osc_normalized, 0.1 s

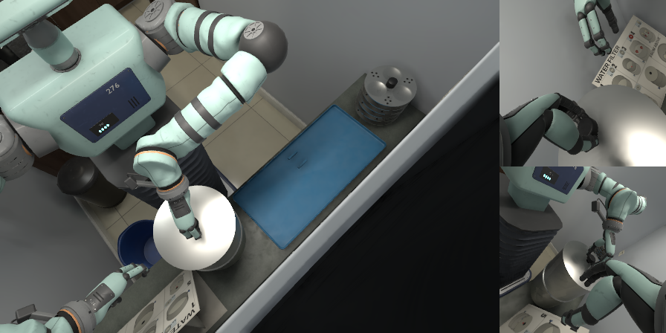R 423 -216 380, 0 0 -100, -17 99 0, 56, tips 12 5 105, 18 74 105, 3 74 105. L 401 -44 340, 1 -1 -100, -94 34 -1, 26, tips 13 -19 104, 18 -59 106, 4 -58 105. Base. Camera 611 15 989, -31 20 -93, 68 73 -7

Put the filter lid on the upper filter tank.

[0.000, 0.000, 0.000, 0.000, 0.000, 0.000, -0.40, 0.000, 0.000, 0.000, 0.000, 0.000, 0.000, 0.000, 0.000, 0.000, 0.000, 0.000, 0.000, 0.000, 0.000, 0.000, 0.34, 0.006, 0.007, 0.000, 0.001, -0.013, 0.000, 0.000, -0.013, 0.000, 0.000, 0.000, 0.000]
